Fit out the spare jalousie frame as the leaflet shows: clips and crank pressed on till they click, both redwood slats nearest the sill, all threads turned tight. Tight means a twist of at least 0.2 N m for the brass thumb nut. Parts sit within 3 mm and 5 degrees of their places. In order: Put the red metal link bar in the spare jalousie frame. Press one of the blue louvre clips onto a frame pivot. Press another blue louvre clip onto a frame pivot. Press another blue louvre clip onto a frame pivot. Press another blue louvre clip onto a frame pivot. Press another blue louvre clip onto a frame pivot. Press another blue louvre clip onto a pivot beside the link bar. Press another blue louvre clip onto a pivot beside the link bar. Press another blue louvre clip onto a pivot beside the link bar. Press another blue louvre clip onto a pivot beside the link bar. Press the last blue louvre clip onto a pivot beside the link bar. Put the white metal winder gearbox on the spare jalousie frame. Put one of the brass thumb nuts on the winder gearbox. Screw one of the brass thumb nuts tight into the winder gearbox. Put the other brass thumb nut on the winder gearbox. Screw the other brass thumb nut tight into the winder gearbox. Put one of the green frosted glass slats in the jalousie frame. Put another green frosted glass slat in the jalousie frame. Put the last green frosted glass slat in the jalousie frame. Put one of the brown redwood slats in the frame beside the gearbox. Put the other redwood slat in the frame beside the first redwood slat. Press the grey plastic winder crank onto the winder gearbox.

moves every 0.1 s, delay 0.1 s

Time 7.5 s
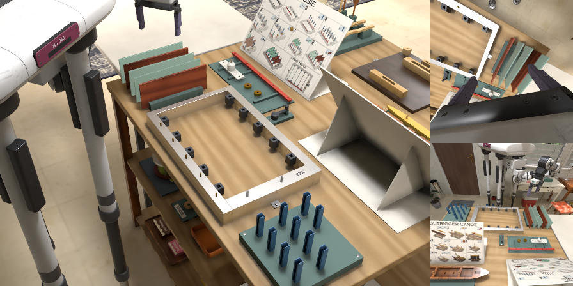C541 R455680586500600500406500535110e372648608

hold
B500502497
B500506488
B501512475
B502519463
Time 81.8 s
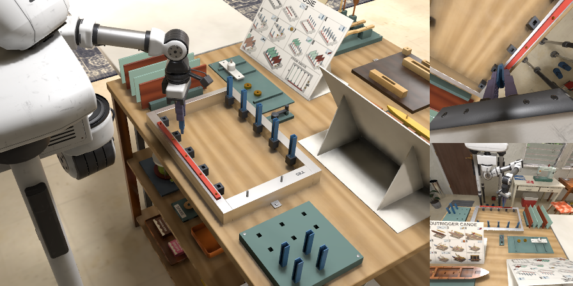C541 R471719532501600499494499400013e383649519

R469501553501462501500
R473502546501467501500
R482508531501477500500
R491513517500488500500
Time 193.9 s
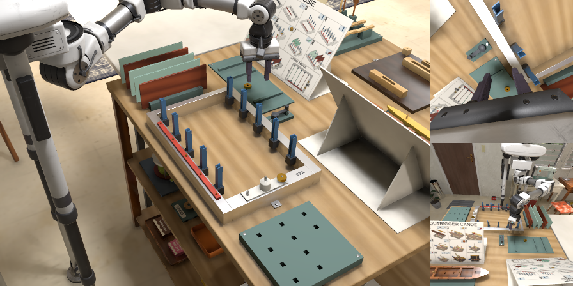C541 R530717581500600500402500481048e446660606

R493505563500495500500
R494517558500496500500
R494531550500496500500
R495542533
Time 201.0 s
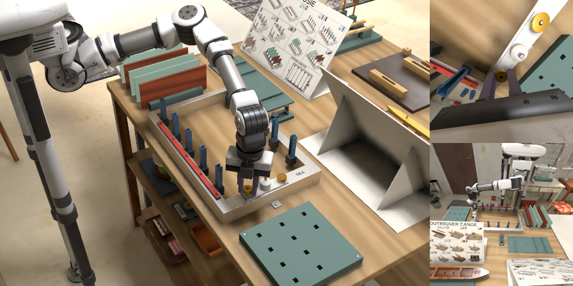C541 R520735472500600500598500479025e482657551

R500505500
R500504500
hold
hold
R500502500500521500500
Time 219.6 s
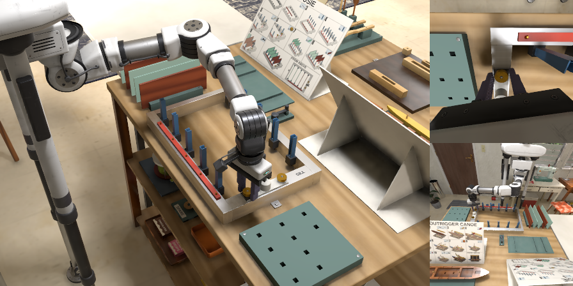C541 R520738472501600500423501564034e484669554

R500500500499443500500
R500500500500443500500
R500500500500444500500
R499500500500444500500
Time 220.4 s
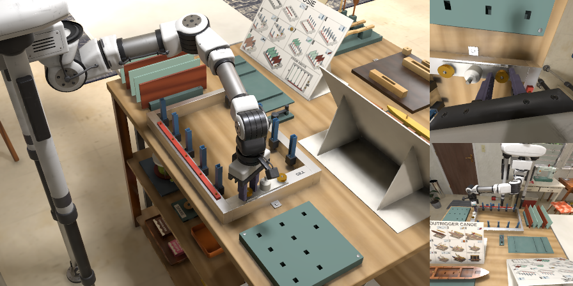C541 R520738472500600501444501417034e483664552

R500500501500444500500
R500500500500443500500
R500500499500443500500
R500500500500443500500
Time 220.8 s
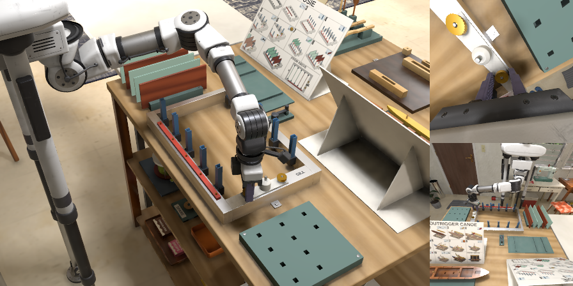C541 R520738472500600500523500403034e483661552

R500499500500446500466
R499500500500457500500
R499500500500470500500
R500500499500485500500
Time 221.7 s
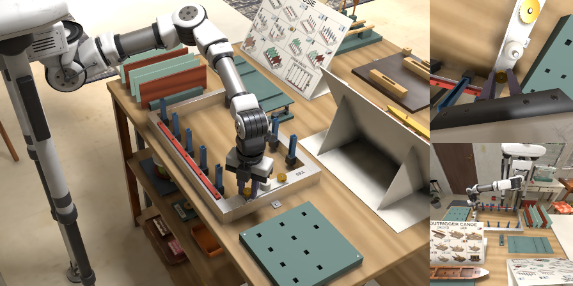C541 R520738472500600500590500456024e482657550

R500500500500522500500
R500500500500545500500
R500500500500554500500
R500499500500554500500
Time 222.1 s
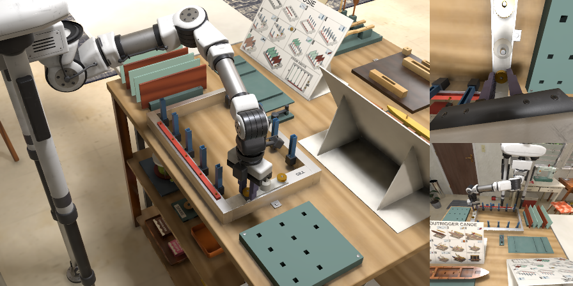C541 R520738472500600500565500424024e482658551

R500499500500555500500
R500499500500555500500
R500499500501555500500
R500499500501554500500
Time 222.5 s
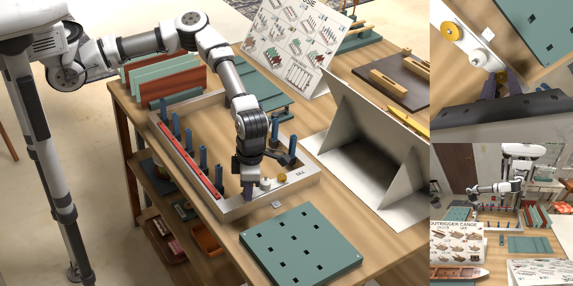C541 R520738472500600500491500400024e483662552

R500499500500554500500
R500499500500555500500
R500499500500555500500
R500499500500555500500
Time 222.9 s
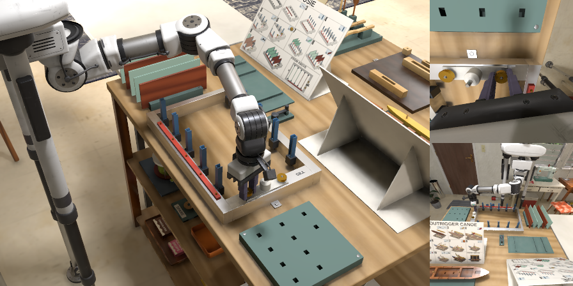C541 R520738472500600500422500437024e484665552

R500499500500555500500
R500499500500555500500
R501499500500554500500
R501499500500554500500
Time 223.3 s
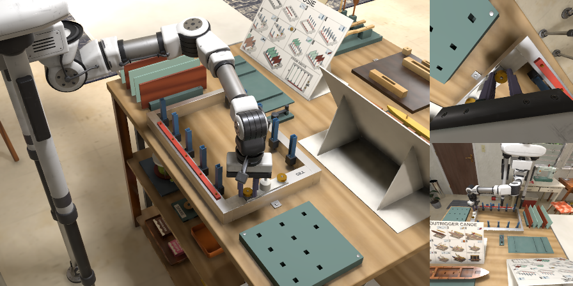C541 R520738472500600500401500512024e484667553

R501499500500555500500
R501499500500555500500
R501499500500555500500
R501499500500555500500
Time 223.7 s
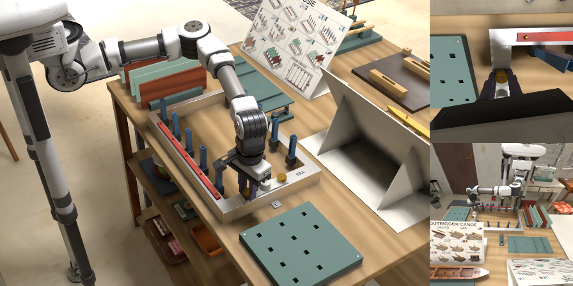C541 R520738472500600500439501579024e484670554

R501499500500554499500
R501499500500554499500
R501499500500555500500
R501499500500555500500
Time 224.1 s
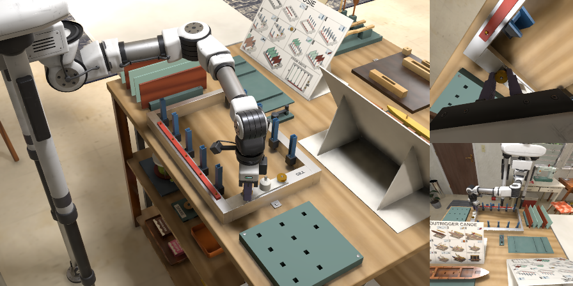C541 R520738472500600499514501599024e484671554

R501499500500555500500
R501499500500551500500
R501499500500532500500
R501499500500512500500
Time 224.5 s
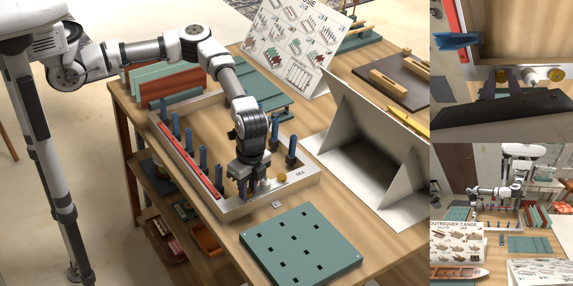C541 R520738472500600499578501563024e484673554

hold
hold
R501499500500497500510
R501499500500491500500
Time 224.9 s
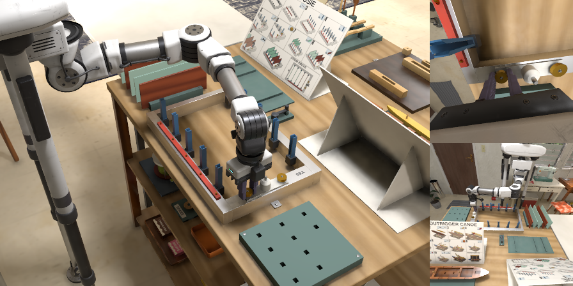C541 R520738472500600500581501559024e484673554

R501499500500474499500
R501499500500456499500
R501499500499447500500
R500500499499446500500
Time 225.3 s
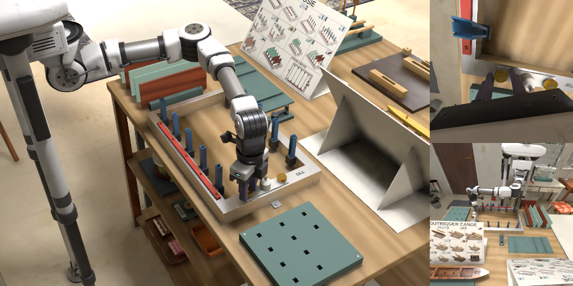C541 R520738472501600499547500588034e484672554

R499501500500446500500
R499501500500447500500
R500500500500447500500
R500500500500446500500
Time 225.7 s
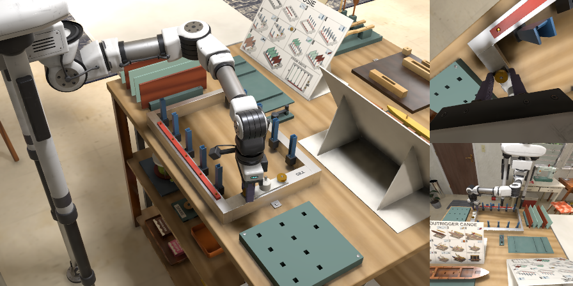C541 R520738472501600500471501596034e484670554

R500500500499446500500
R500500500499447500500
R500500500500447500500
R500500500500447500500
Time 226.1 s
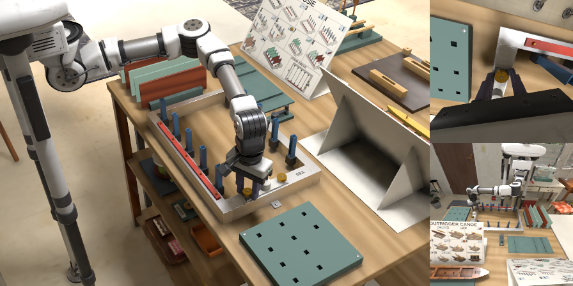C541 R520738472501600500412501548034e484669554

R500500500499447500500
R500500500499446500500
R500500500500446500500
R500500500500447500500
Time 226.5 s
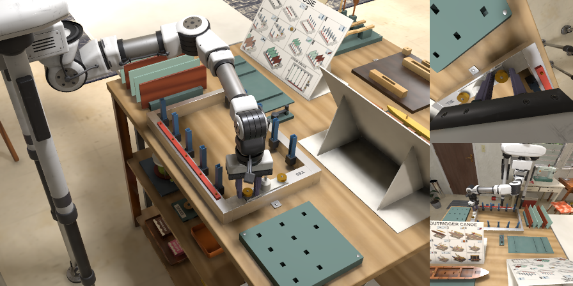C541 R520738472501600500404501471034e484666553

R500500500500447500500
R500500500500447500500
R500499500499447500500
R500500500499446500500
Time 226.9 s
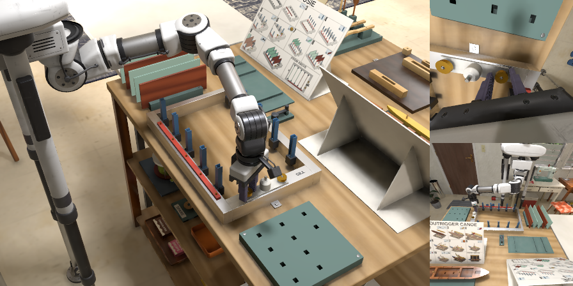C541 R520738472500600500451501413034e483664552

R500500501500446500500
R500500500500447500500
R500500500500447500500
R499500500500447500500
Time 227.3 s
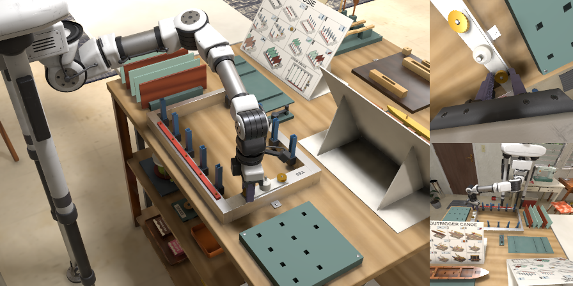C541 R520738472500600500527500404034e483661552

R500500500500447500500
R500500500500447500500
R500500500500446500500
R500499499499448500466
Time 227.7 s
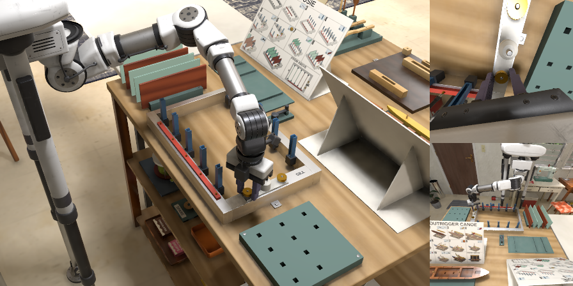C541 R520738472500600500587500451034e482657550

R500500500500459500500
R500500500500471500500
R500500500500485500500
hold
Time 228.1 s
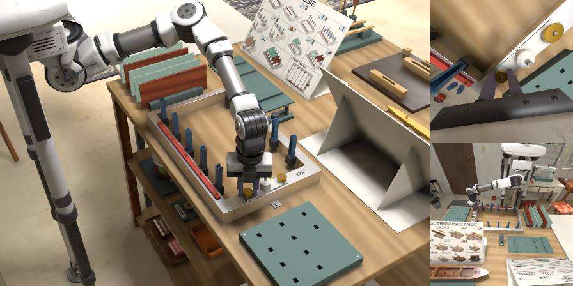C541 R520738472500600500600500503025e482654549

hold
R500500500500500500500
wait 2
R500500500500521500500
R500500500500543500500
R500500500500553500500
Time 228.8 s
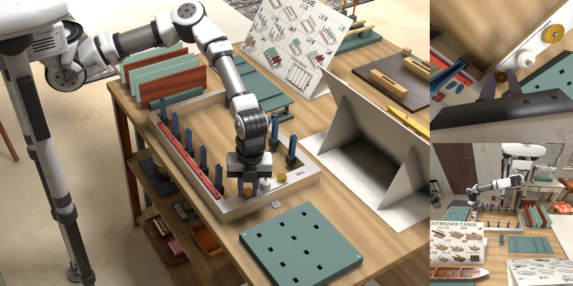C541 R520738472500600500600500493024e482654549

R500500500500553500500
R500500500500554500500
R500500500500554500500
R500500500500553500500
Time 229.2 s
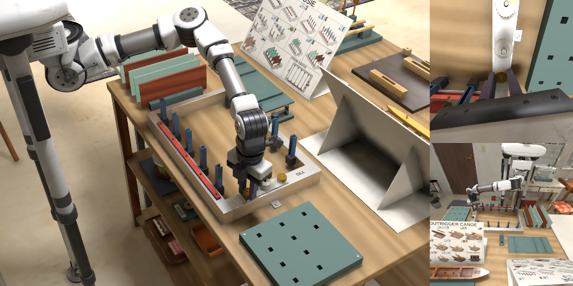C541 R520738472500600500566500425024e483659551

R500500500500553500500
R500500500500554500500
R500500500501554500500
R500500500501553500500
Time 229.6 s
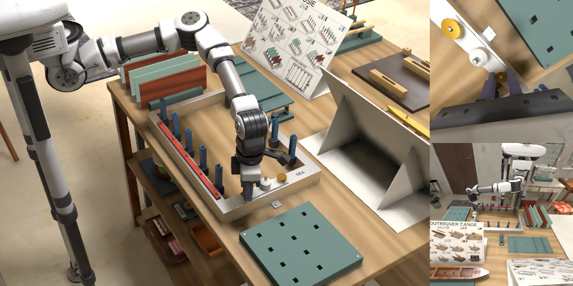C541 R520738472500600500494500400024e483662552

R500500500500553500500
R501500500500554500500
R501500500500554500500
R501500500500553500500
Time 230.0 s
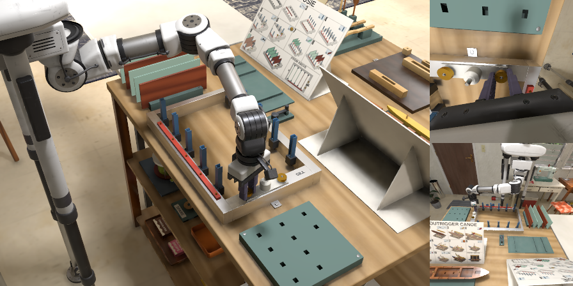C541 R520738472500600500426500433024e484665552

R501500500500553500500
R501500500500553500500
R501500500500553500500
R501500500500554500500
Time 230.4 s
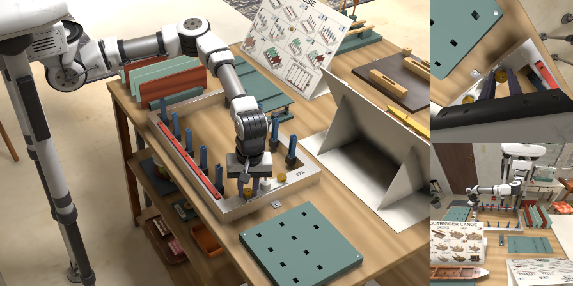C541 R520738472500600500400500505024e484667553

R501500500500554500500
R501500500500553500500
R501500500500553499500
R501500500500554499500
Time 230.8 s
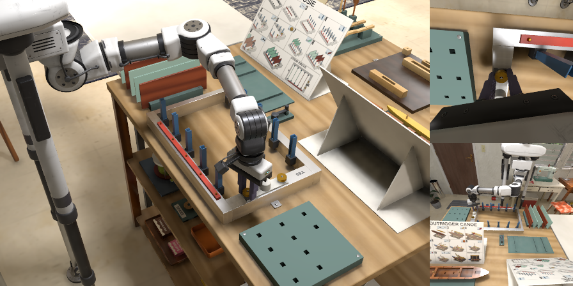C541 R520738472500600500432500574024e484670554

R501500500500554500500
R501500500500553500500
R501500500500553500500
R501500500500554499500
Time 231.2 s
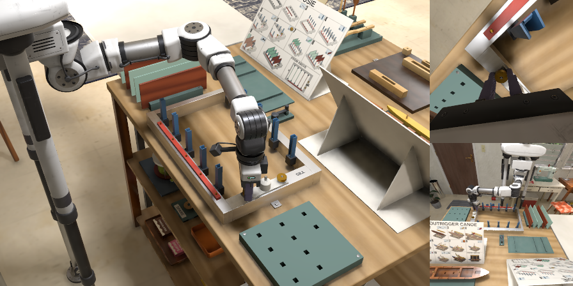C541 R520738472500600499504501600024e484671554

R501500500500551499500
R500500500500533500500
hold
hold
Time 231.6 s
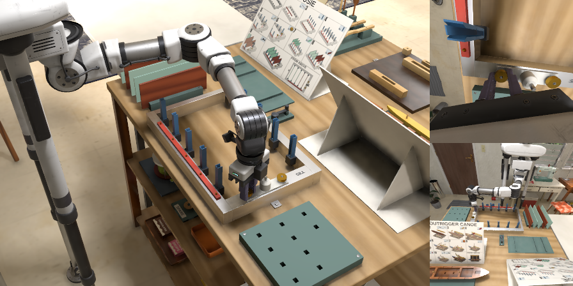C541 R520738472500600499564500577025e484672554

hold
R500500500500497500510
R500500500500492500500
R500500500500476500500
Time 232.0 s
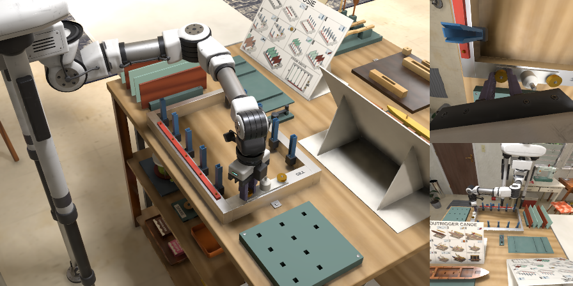C541 R520738472500600499563501577025e484672554

R500500500500459500500
R500500500500450500500
R500500500500449500500
R500500500500450500500
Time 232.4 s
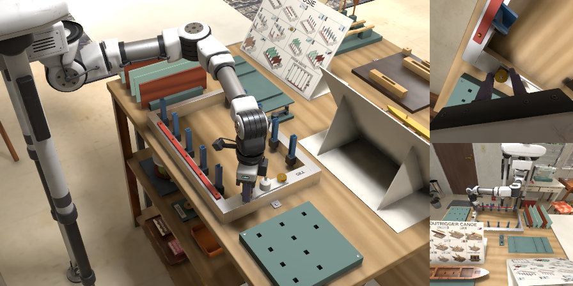C541 R520738472500600499510500599035e484671554

R500500500500450500500
R500500500499450500500
R500500500499450500500
R500500500500450500500e500498499
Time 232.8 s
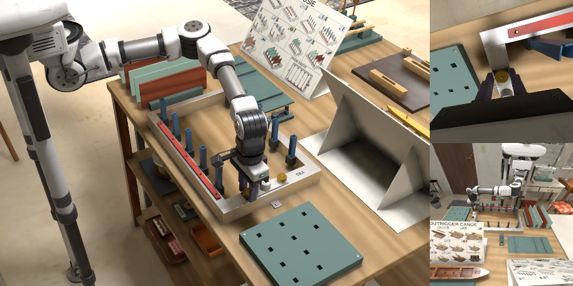C541 R520738472501600499441501581035e484670554

R500500500500450500500
R501500499500450500500
R500500500500450500500
R500500500500450500500
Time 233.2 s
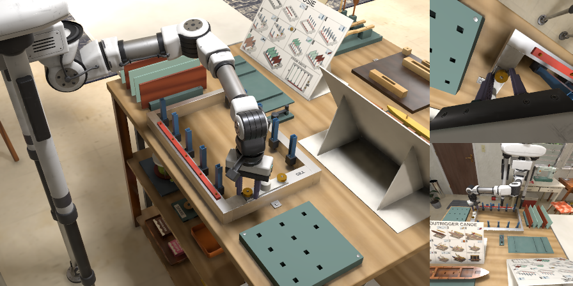C541 R520738472500600500402500521035e484668553

R500500500500451500492
R500500500500460500500
R500500500500472500500
R500500500500485500500
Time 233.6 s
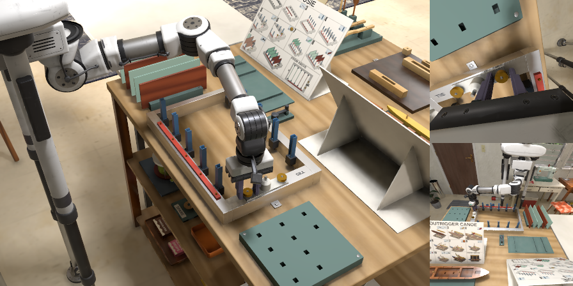C541 R520738472500600500409500459032e484666553

R500500500500495499492
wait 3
R500500501500500500492
hold
hold
R500500500500523500500
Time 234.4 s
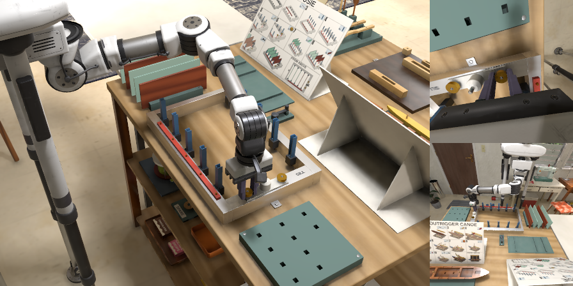C541 R520738472501600500413501451024e484666553

R500500500500546500500
R500500500500556500500
R501500500500553500500
R501500500500541500500
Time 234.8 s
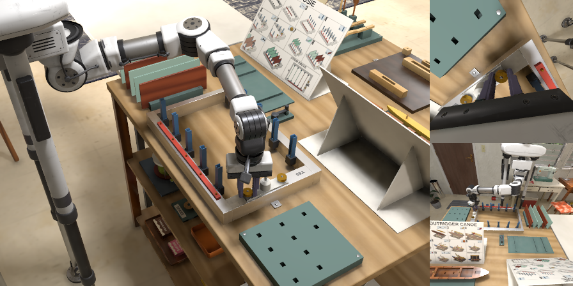C541 R520738472501600500400501501025e484667553

R501500500500527500500
R500500500500499500500
R500500500500490500492
hold
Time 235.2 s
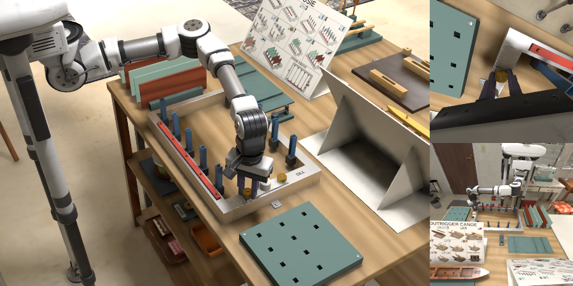C541 R520738472500600499406501535024e484669554

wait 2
R500500499500502500500
R500500499500505500500
R500500500500507500500
R500500500500506500500
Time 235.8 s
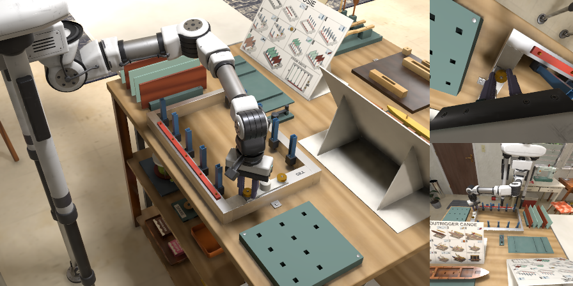C541 R520738472500600500406500533023e484668554

R500500500500505500500
hold
hold
R500500500500501500512
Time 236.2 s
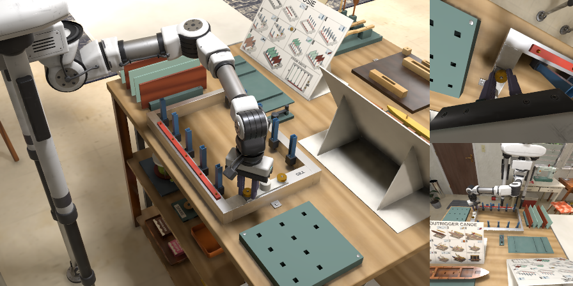C541 R520738472500600500408500538024e484669554

hold
hold
hold
hold
hold
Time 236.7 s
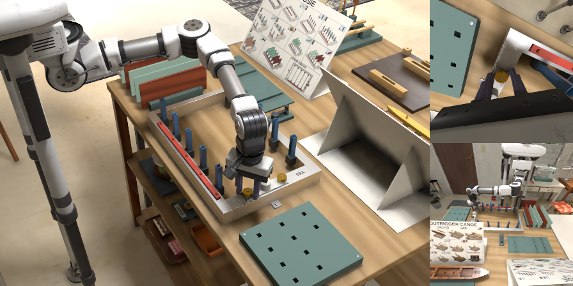C541 R520738472500600500408500539036e484669554

R500498500
R500484501
R498469504500498500500
R492463519500490500500
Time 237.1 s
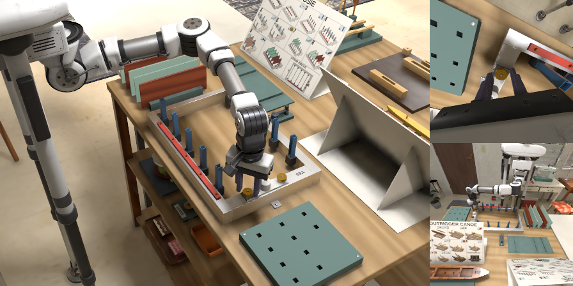C541 R520734473500600500408500539036e484667554

R485466536500481500500
R479478549500474500500
R475490556500470500500
R473497559500468501500
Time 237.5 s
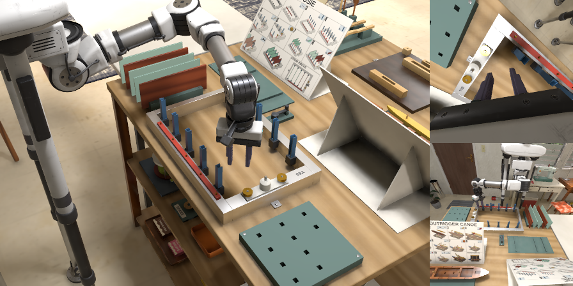C541 R513722488501600499401501510036e477658567

R472497560500468501497
R473497560500468501500
R473498560500468501500
R473498560500467501500
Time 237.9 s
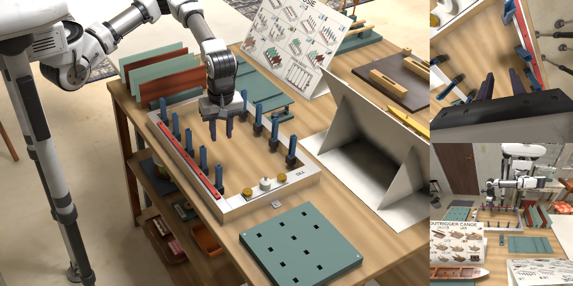C541 R501721513501600500406501465032e462653589

R473497560500467501500
R473497560500468501500e443505541
R473497559500468501500e441513538
R473498559500468501500e437507531
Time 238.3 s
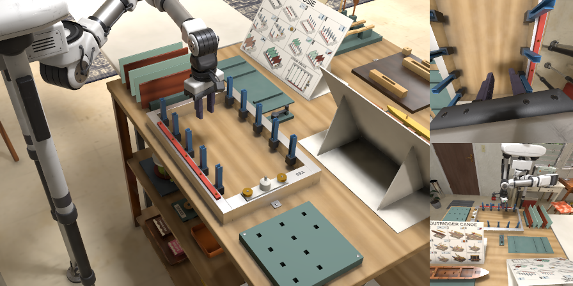C541 R489719538500600499433500426033e438651607

R473498560501468500497e433499523
R473497560501468500500
R474497559500469501500
R474497559500469501500
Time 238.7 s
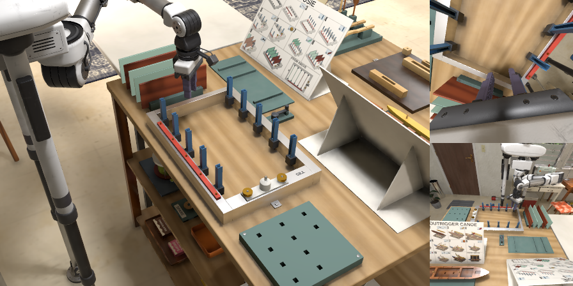C541 R477718562501600500474500404030e410652618

R473498559501468501500
R473497559501468501500
R474498558500469500500
R475501557500470500500
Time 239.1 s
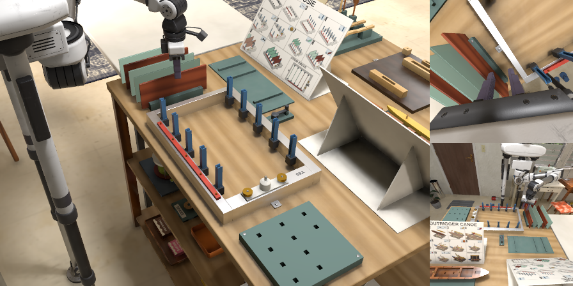C541 R465717587500600500520500402030e384651618

R476506553501472500500
R484519535501481501500
R493531516500491501500
R499532505
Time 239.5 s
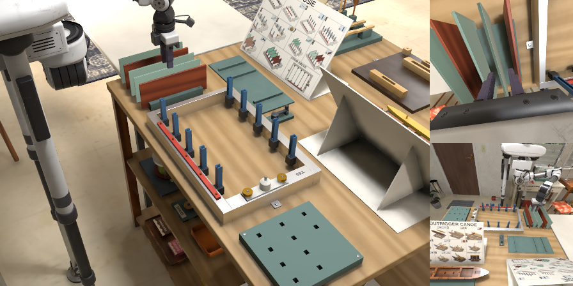C541 R456722605500600500551500414030e368652614

R500525501
R500516499501500499500
R500508499
R500503500
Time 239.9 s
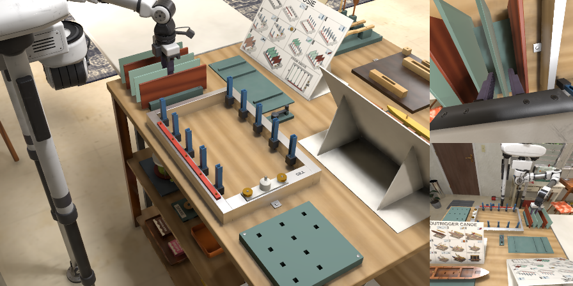C541 R456732606500600500552500415030e369657616

hold
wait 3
R500501500
R500501501499501501470
R500501501
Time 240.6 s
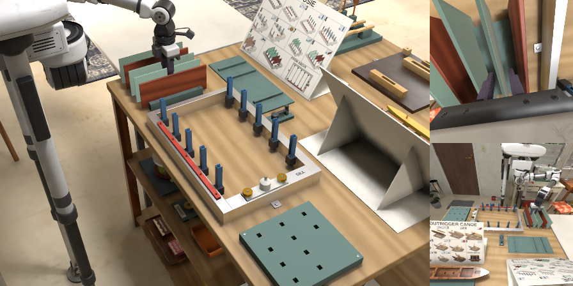C541 R456732606500600500552500415030e368657616

R500500500500500500500
hold
R500500500
hold
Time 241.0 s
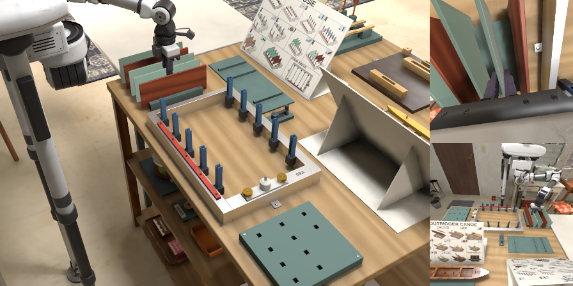C541 R456732606500600500552500414006e369658616

hold
hold
R500488500
R500474500
R501460499
